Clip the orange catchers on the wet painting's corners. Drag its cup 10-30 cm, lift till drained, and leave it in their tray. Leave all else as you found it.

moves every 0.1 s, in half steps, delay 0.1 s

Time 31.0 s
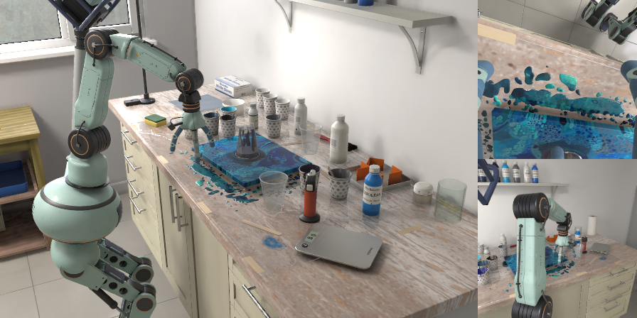C524 R458684683500600500478500598142t500418647i571541647m429541647e382595716

hold
R498488493501506499500
R496466480504514496500
R491444465504522493500
R489428452504528490500
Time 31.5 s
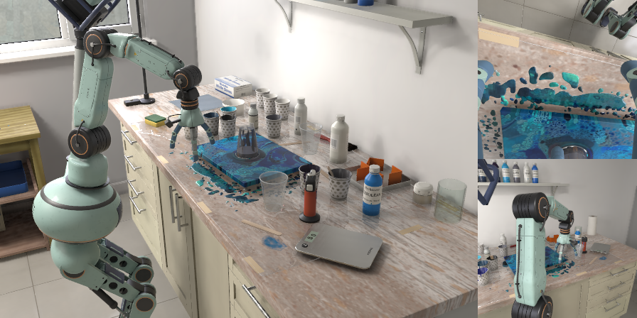C524 R457677679503600502488498599142t500418647i571541647m429541647e380594717

R488418444505530488500
R487416440506530487500
R487420437506530487500
R485422436505530488500
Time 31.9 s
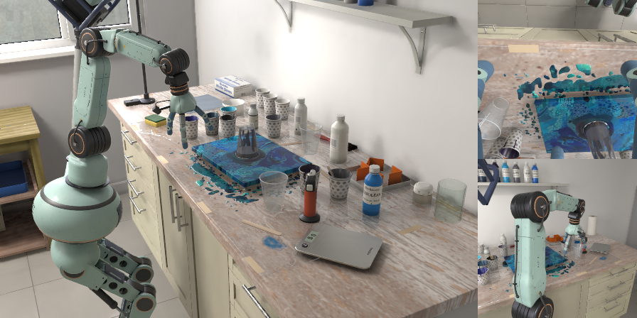C524 R455661668513599505507494600142t500418647i571541647m429541647e378594717

R485426433505530486500
R485432430505530486500
R483438429503530484500
R485448430503530481500
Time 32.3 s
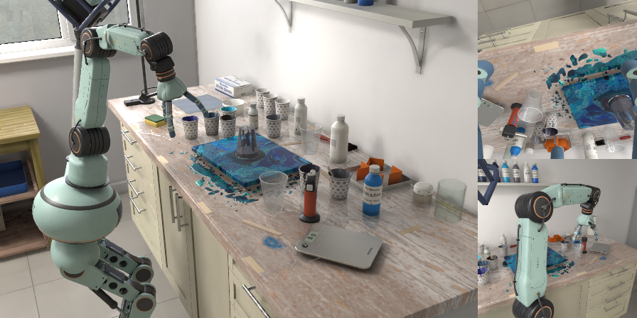C524 R452645653524597505529488595142t500418647i571541647m429541647e379594714

R488462438503526484500
R490482451502520489500
R494494468501512493500
hold
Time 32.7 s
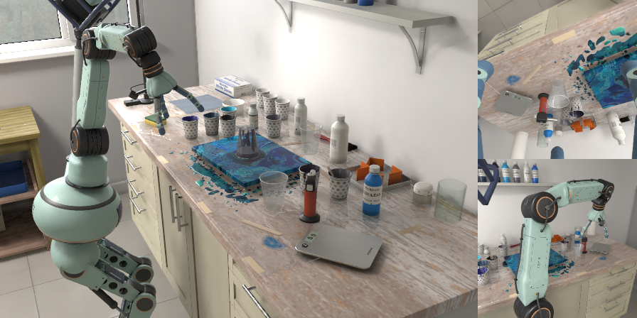C524 R450638640535594502544482588142t500418647i571541647m429541647e380595710

R500498500499502499500
hold
R500500500
hold
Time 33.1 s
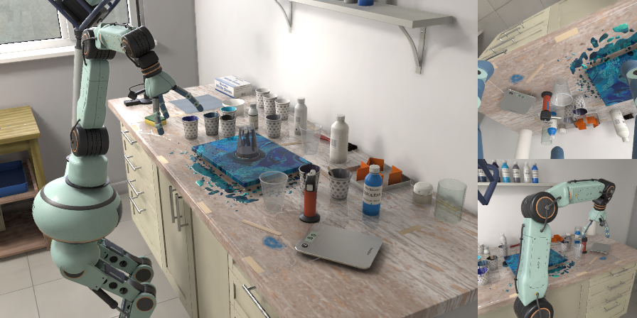C524 R450638640536593501545482587142t500418647i571541647m429541647e380595710

B501497501
B501494502
B502492502
B503490503
B504487503
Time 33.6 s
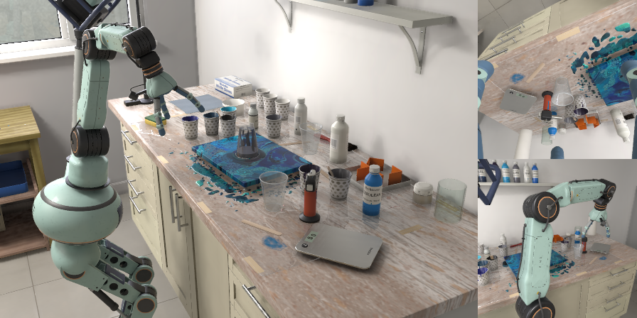C524 R451638638536593501545482588142t500418647i571541647m429541647e381595708

B504484504
B504482505
B505479506
B506477506
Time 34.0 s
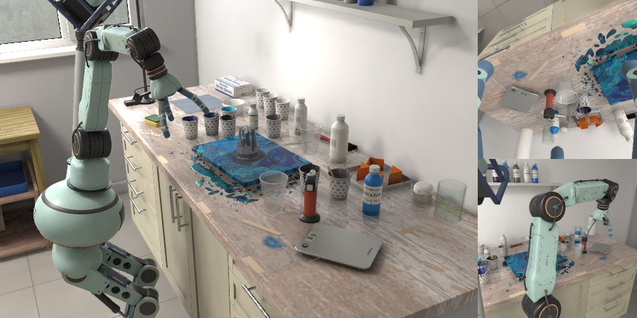C524 R455638633536593501544482588142t500418647i571541647m429541647e384595702

B506476507
B507474507
B508472508
B508470508
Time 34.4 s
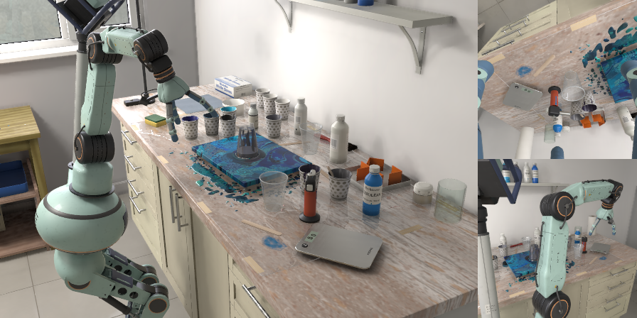C524 R462638625536593502542482589142t500418647i571541647m429541647e389595692

B508468509
B508466509
B509465510
B510464510
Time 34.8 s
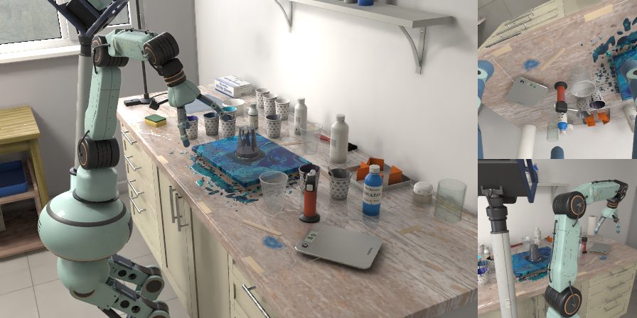C524 R471638615536593503539482590142t500418647i571541647m429541647e396595680

B510463510
B510463510
B510462511
B510461511
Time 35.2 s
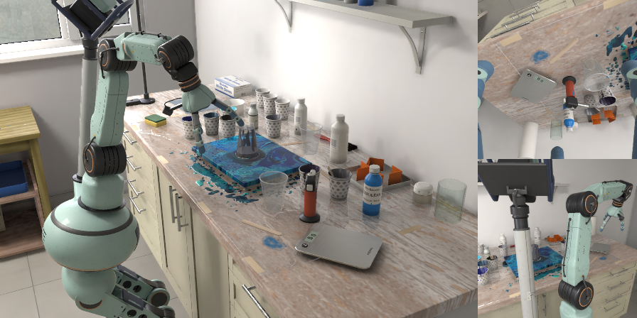C524 R482638603536593504537482591142t500418647i571541647m429541647e405595666

B510461511
B510461511
B510461511
B510461511
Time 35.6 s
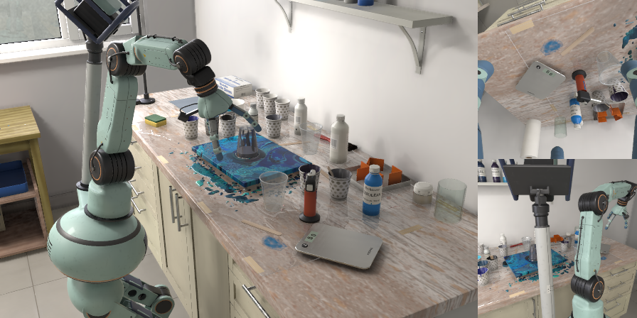C524 R494638591536593505533482593142t500418647i571541647m429541647e415595652

B510461510
B510461510
B510462510
B510463511
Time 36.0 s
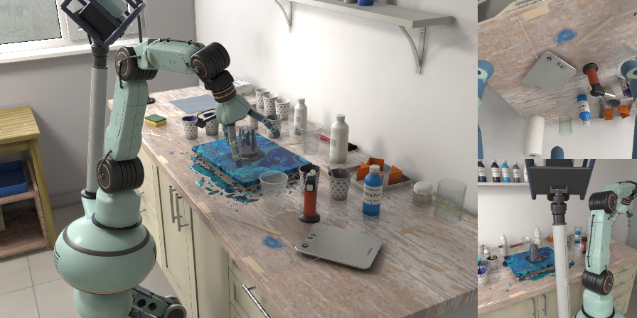C524 R506638579535593507530482594142t500418647i571541647m429541647e425595638

B510464510
B509466509
B509467509
B508469509
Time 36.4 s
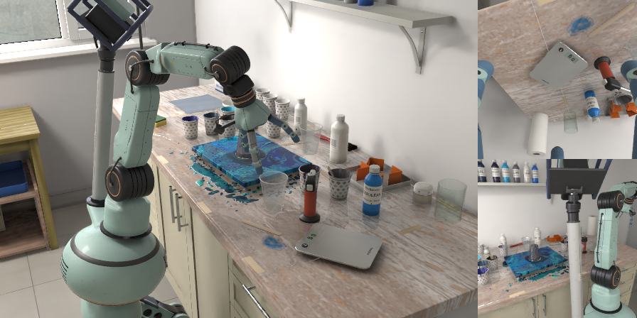C524 R518638569535593508527482594142t500418647i571541647m429541647e436595625

B507470508
B507471508
B507474507
B507476507
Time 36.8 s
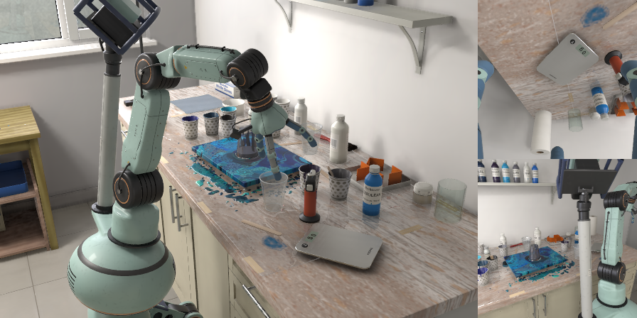C524 R528638561535593509525482595142t500418647i571541647m429541647e444595614

B506478506
B505480506
B504482505
B504485504
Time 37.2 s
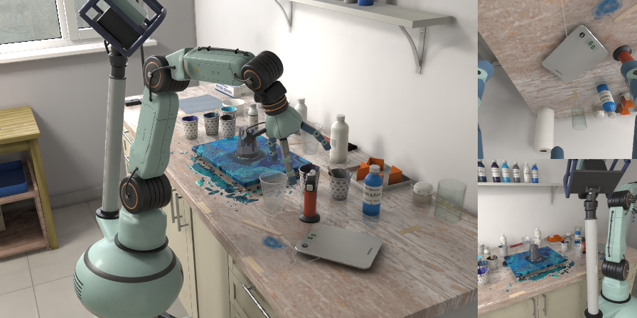C524 R536638555535593509523482596142t500418647i571541647m429541647e451595607

B503487503
B502490503
B502492502
B502495502
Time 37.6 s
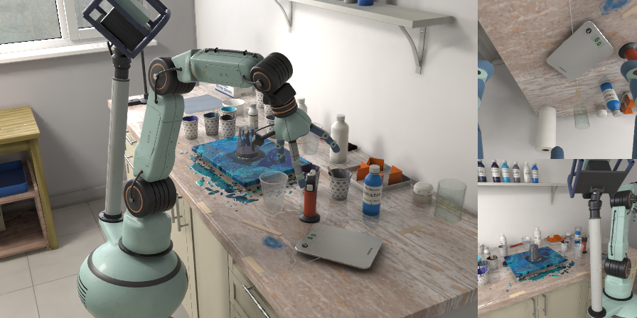C524 R540638551535593510522482596142t500418647i571541647m429541647e455595602

hold
hold
hold
hold
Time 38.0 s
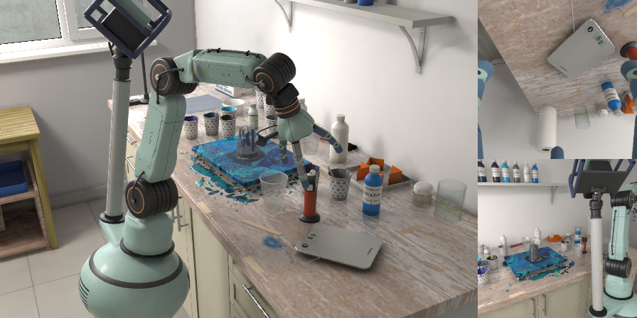C524 R541638551535593510522482596142t500418647i571541647m429541647e456595601

hold
hold
hold
R500498500
R500488500e500490500
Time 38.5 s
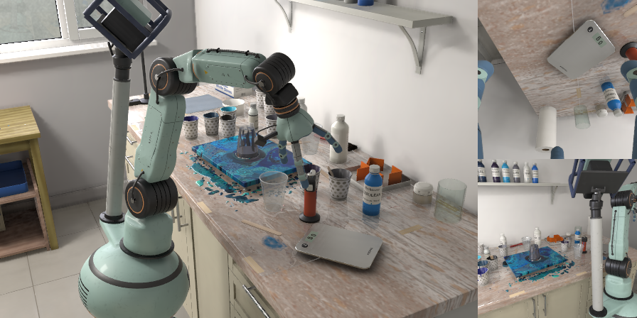C524 R541638551535593510522482596142t500418647i571541647m429541647e456595601

R500474500e499474499
R500460500e499460499
R501448501e500456497
R501446501e500456497
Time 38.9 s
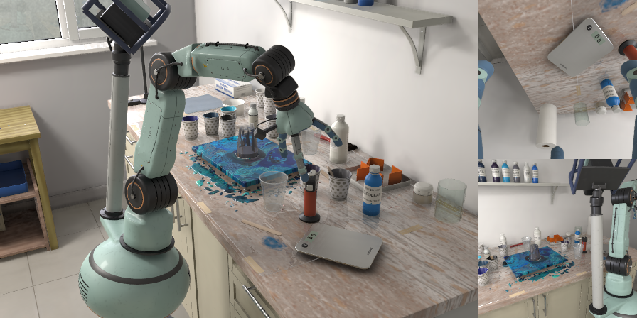C524 R541630551535593510522482596142t500418647i571541647m429541647e456587601

R500454500501500499500e499454499
R500460500e499454499
R500460500e499454499
R501462501e497452500
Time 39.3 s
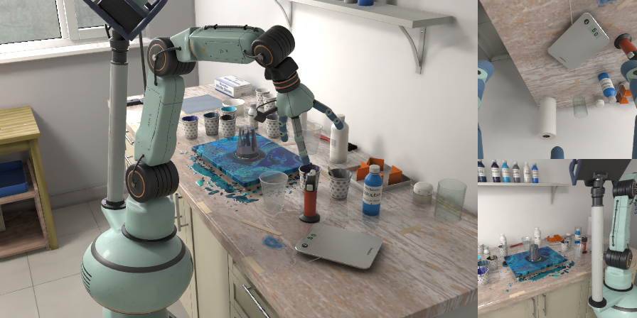C524 R541620551535593510522481596142t500418647i571541647m429541647e455577601

R503462500e497450500
R501470499e496450499
R499484499499500501500e496460502
R500498500
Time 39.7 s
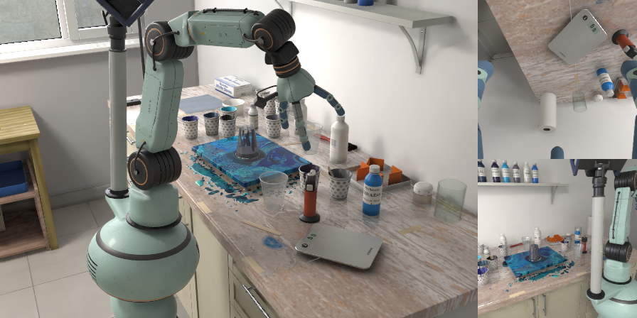C524 R541613551536593510522481596142t500418647i571541647m429541647e455569601

R497504500
R494500497
hold
hold
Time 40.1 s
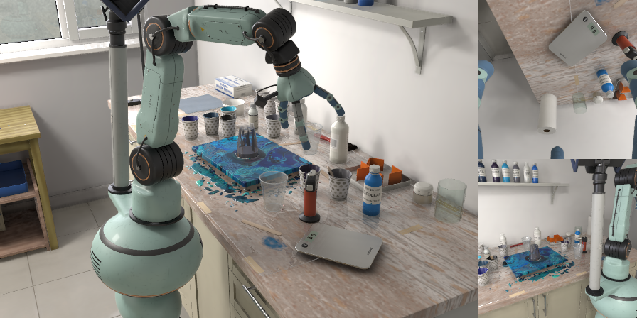C524 R541613551535593510522482596142t500418647i571541647m429541647e454567601

R515498525t500511500i491495500m509495500
R525500547t500512500i490494500m510494500
R535512566t500511500i491495500m509495500
R545528578500502500500t500507499i491495499m509495499
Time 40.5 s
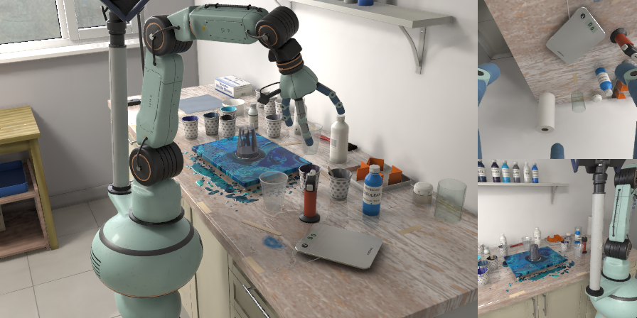C524 R544613556535593510522482596130t500427647i563536647m437536647e454567602

R551538584501504501500t500506500i491495500m509495500
R550540585503506500500t500505500i491495500m509495500
R548542584501508499500t500506500i490494500m510494500
R548544584501508499500t500507500i490494500m510494500
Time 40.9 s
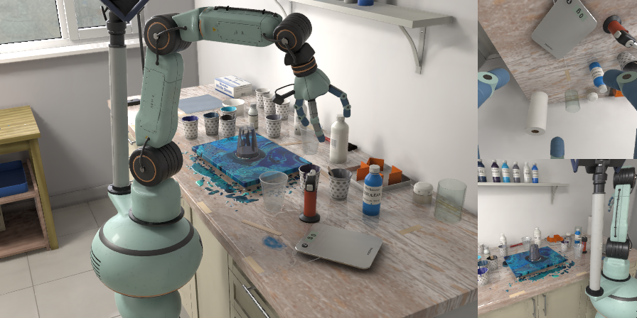C524 R554620574534594509525482595109t500435647i553531647m447531647e454567605

R550544579501510499500t500508500i490494500m510494500
R551546581503510497500t500508500i490494500m510494500
R551548581504510496500t500508500i490494500m510494500
R550548579504510496500t500508500i490494500m511494500
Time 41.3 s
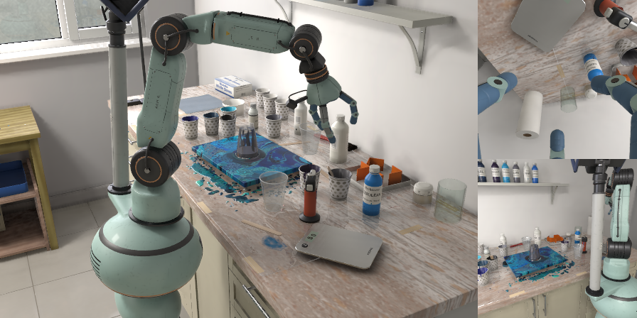C524 R565630592536593507532481593084t500445647i541524647m459524647e458568606

R548548578504510496500t500508500i489494500m511494500
R550550579507510495500t500511500i489494500m511494500
R551548575508510494500t500512500i489494500m511494500
R551548575507508493500t500512500i489494500m511494500
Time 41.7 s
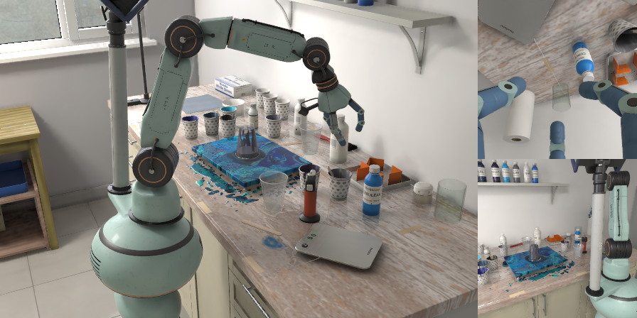C524 R576641609539592507538477590058t500455647i529517647m471517647e466570608

R551550575508508491500t500512500i495497500m505497500
R552552576510508492500t500513500i495497500m505497500
R555552574510506492500t500513500
R555554574510506492500t500505498i491495496m509495496
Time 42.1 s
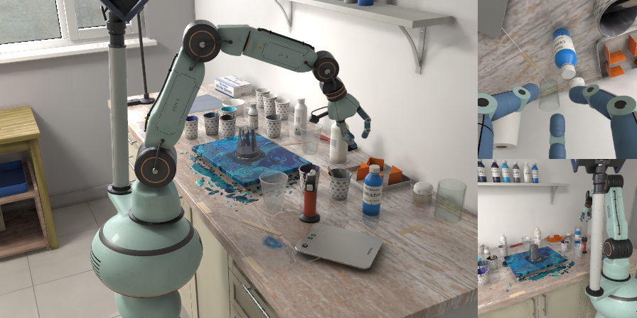C524 R589654628544589509543470585032t500473647i519511647m481511647e480576613

R553554572512506492500t500504500i499499500m501499500
R553552572512504492500t500502500i501500500m499500500
R556552569512502492500
R557556568512502492500
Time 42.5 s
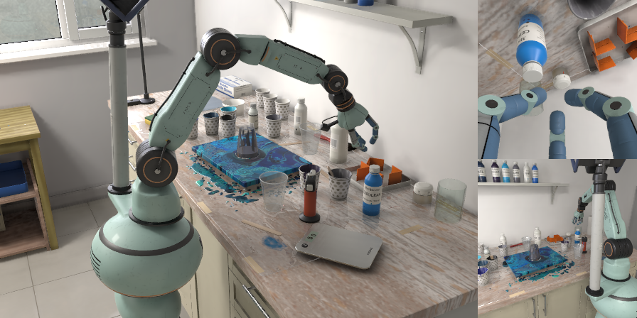C524 R599664643548586514545462581023t500478647i516509646m484509646e488581618

R557556568511502494500
R560556568511502494500
R560556565510502495500
R560556562508500497500
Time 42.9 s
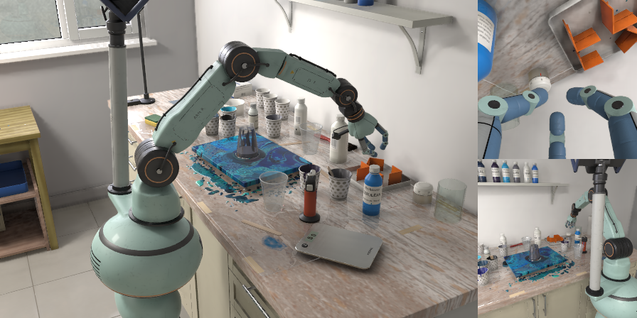C524 R613678660552583520544453576025t500480646i518510646m482510647e504596626

R563558559507500498500
R565560559
R568560556503500497500
R568558550
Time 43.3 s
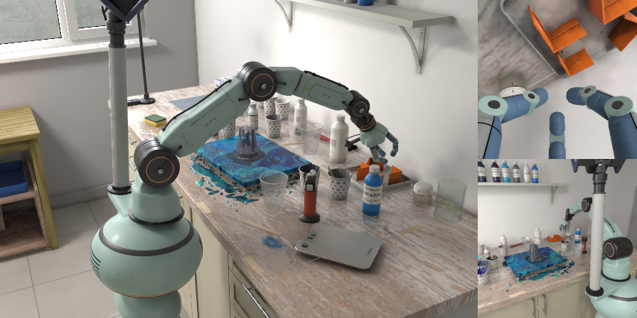C524 R625689672553582523545450574025t500480646i518510646m482510647e514611631

R557548538
R541534523
R522516509
hold
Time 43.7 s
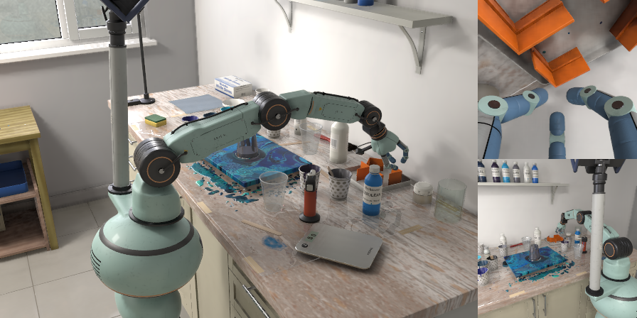C524 R637699682553581524544450574025t500480646i518510646m482510647e523635637

R501498499
hold
R501502499
R500512494
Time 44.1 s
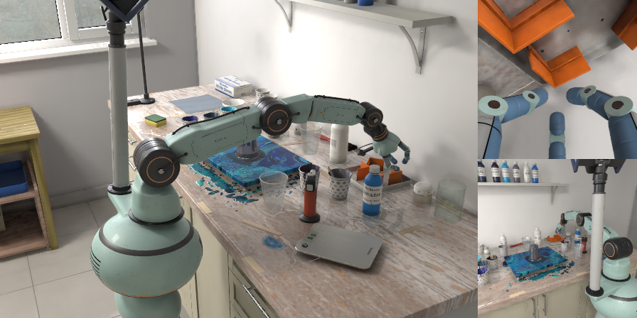C524 R638700682554581524544449574025t500480646i518510646m482510647e523637637

R498526490500502500500
R501536496
R507540501
R507536504
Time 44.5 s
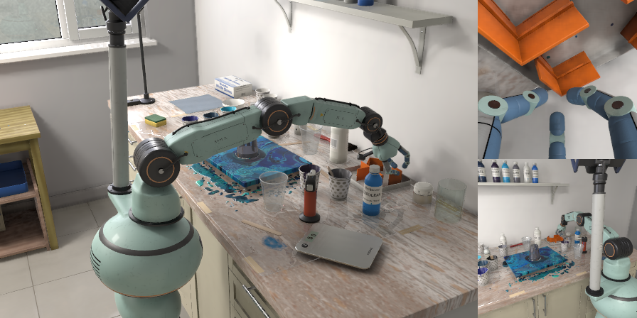C524 R638706681554581523545449574025t500480646i518510646m482510647e524641637

R506524503
R503510503
hold
R500500500
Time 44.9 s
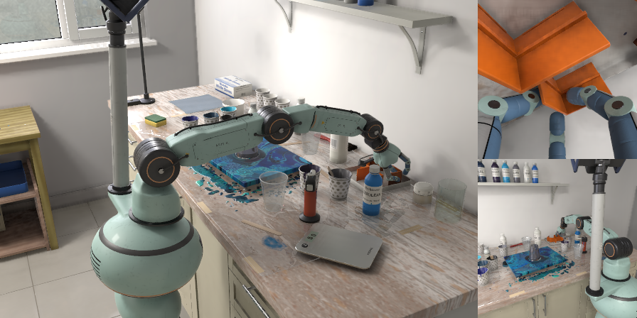C524 R639710681554581523545449574025t500480646i518510646m482510647e525645637

hold
Rt500505500i496498500m504498500
hold
Rt500505500i496498500m504498500
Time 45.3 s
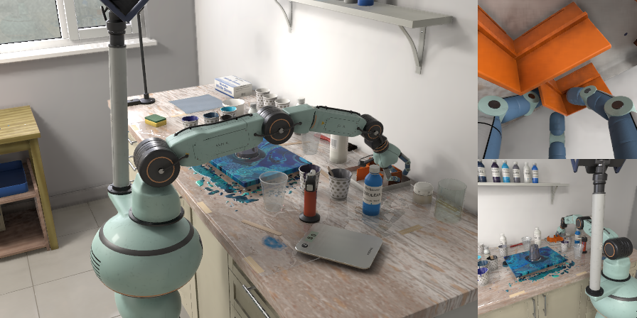C524 R639710681554581523545449574021t500482647i516509647m484509647e525644637

Rt500505500i496498500m504498500
Rt500505500i496498500m504498500
Rt500505500i496498500m504498500
Rt500505500i495497500m505497500
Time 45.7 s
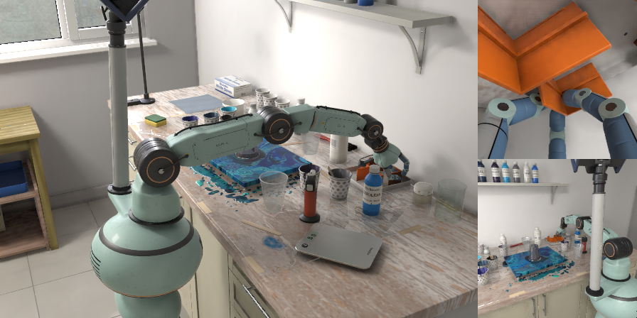C524 R639710681554581523545449574011t500487647i512507647m488507647e525644637

Rt500505500i495497500m505497500
Rt500503500i499500500m505497500
Rt500500499i500500499m506497499
Rt500509495i487492492m511494493
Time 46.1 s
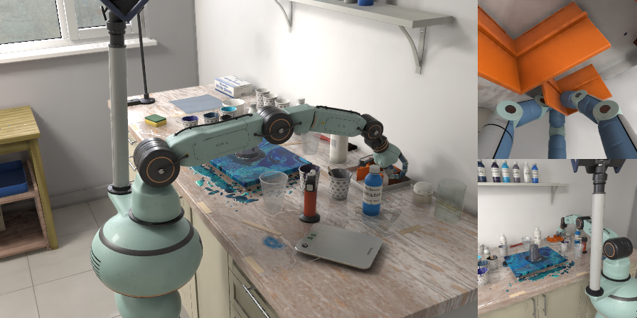C524 R639710681554581523545449574004t500491647i510506648m491504648e525644637

Rt500518489i476485483m520489484
R500496500t500523485i470483476m527485476
R500472500
R496444499500504500500
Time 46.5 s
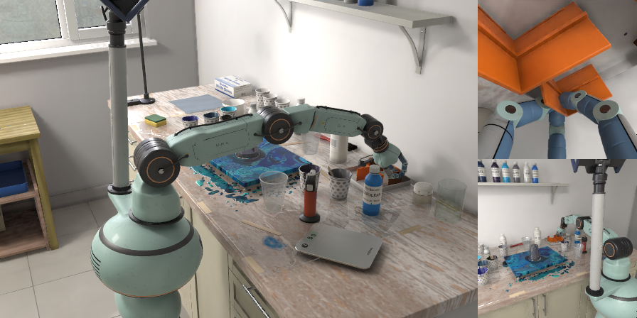C524 R639710681554581523545449574000t500494646i508505646m494503646e525644637

R470428497500512500500i472483477
R439424499500522500500
R415432499500530500500
R404450497499536501500
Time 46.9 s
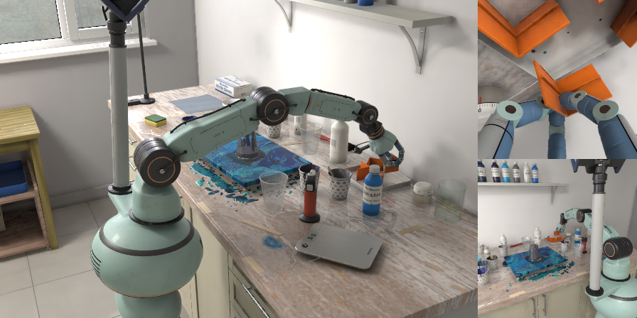C524 R633696681556581519551449569000t500494645i508505646m494503646e519625638

R399460496499538501500
R398466497499538501500
R396472496499538501500
R394476496499538501500
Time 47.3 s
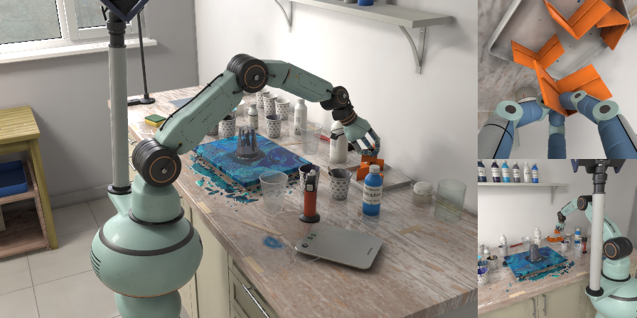C524 R611686679559581503567449553000t500494645i508505646m494503646e504602640

R394480496499538501500
R394484496499540501500
R394488496499538501500
R395490497499536501500
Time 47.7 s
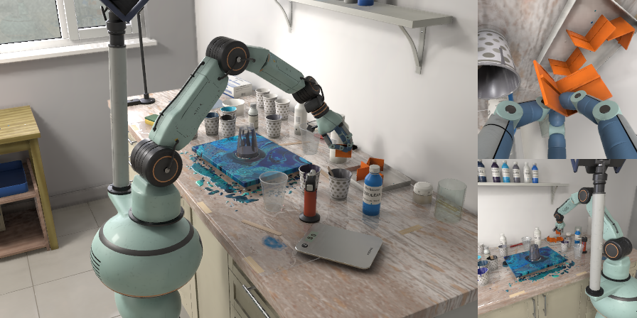C524 R587682678558581487580449532000t500494645i508505646m494503646e490590641

R394494496499538501500
R392498497499536501500
R392500497499536501500
R394504496500534503500
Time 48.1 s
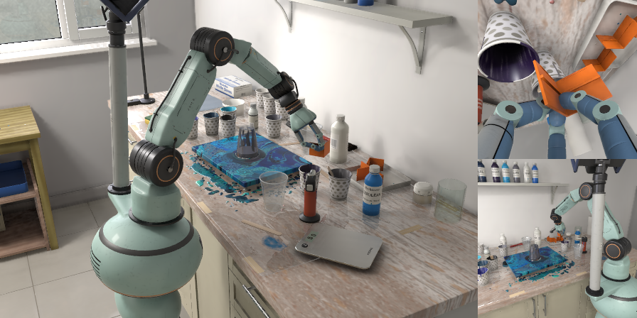C524 R561680676551581470585449508000t500494645i508505646m494503646e477582642

R391508496500534503500
R394512496499532501500
R391518496499530501500
R392522497499528501500
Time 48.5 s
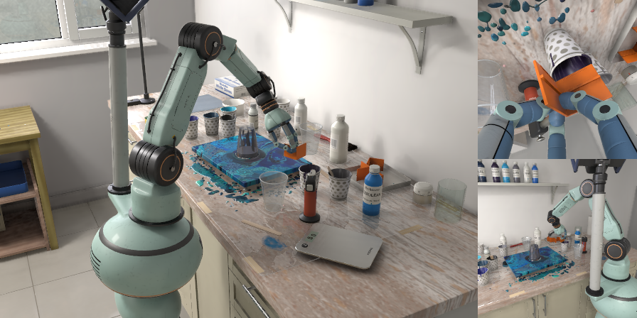C524 R537682674543581459585449487000t500494645i508505646m494503646e469579643

R394528496499526501500
R399534496500524503500
R399544496500520503500
R404550497499516501500
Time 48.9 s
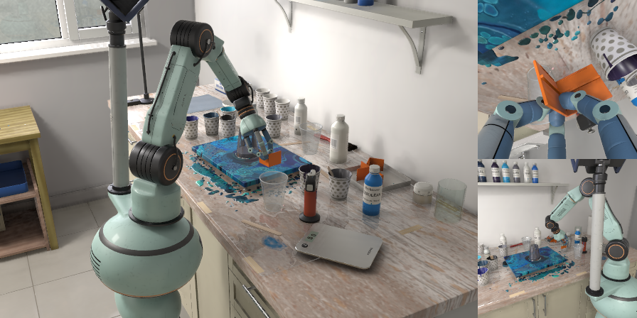C524 R514688673535581452581449472000t500494645i508505646m494503646e464579646

R423546498499510501500
R448538499501506501500
R473522497
hold
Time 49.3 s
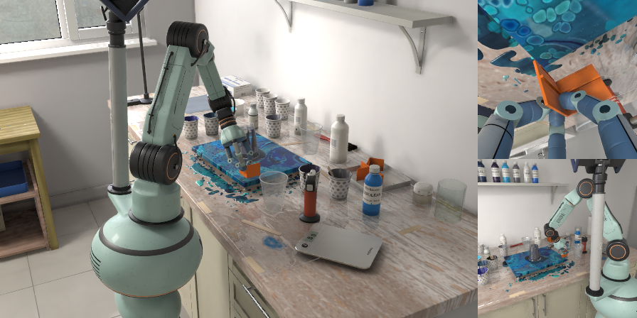C524 R500697672532581450579449467000t500494645i508505646m494503646e462580650

R499500501
hold
hold
hold
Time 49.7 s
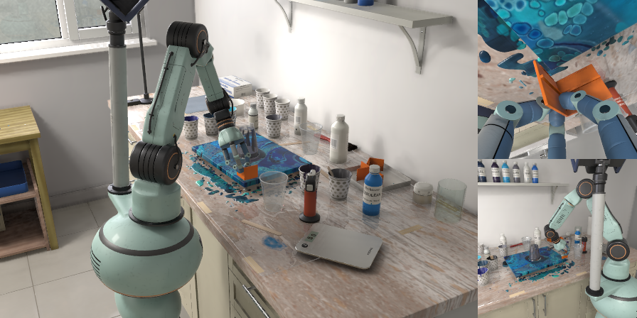C524 R499698672531581450579449467000t500494645i508505646m494503646e462580650

R497506495501496501500
R492512490504492501500
R494514495504492501500
R499514499
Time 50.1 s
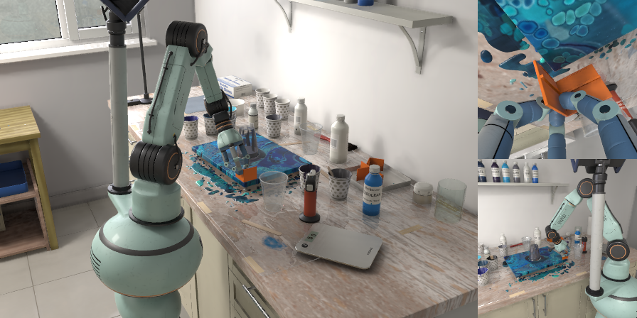C524 R498699671533582453581450469000t500494645i508505646m494503646e461580649

R501516501501500501500
R502518504503500503500
R502520507
R503518508
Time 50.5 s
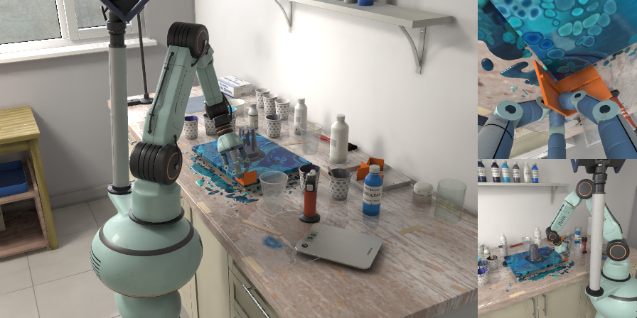C524 R498704671532583455582452469000t500494645i508505646m494503646e462581652

R502516507
R500512503
R500508500
R501506499
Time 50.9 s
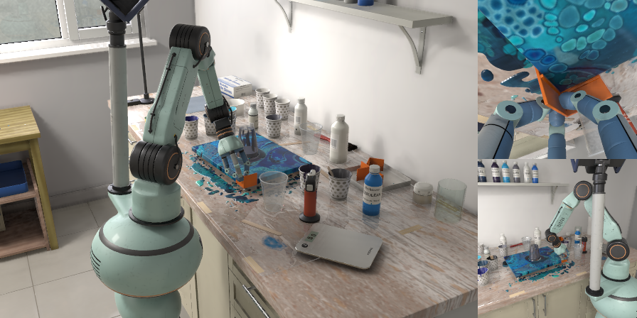C524 R498706672532583455582452469000t500494645i508505646m494503646e463583654

R501508499
R501508499
R501508499
hold
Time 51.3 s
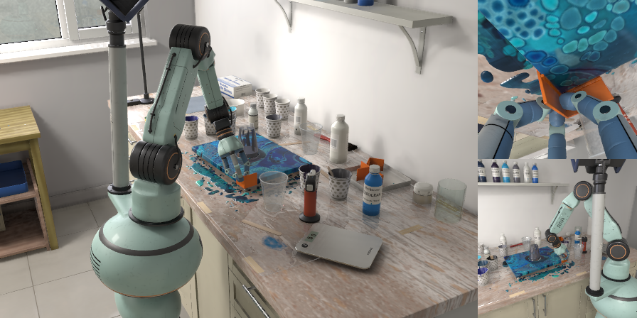C524 R498707672532583455582452469000t500494645i508506646m494503646e463583654

R501508499
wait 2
R503512497i473482478
R503514497
R503514497
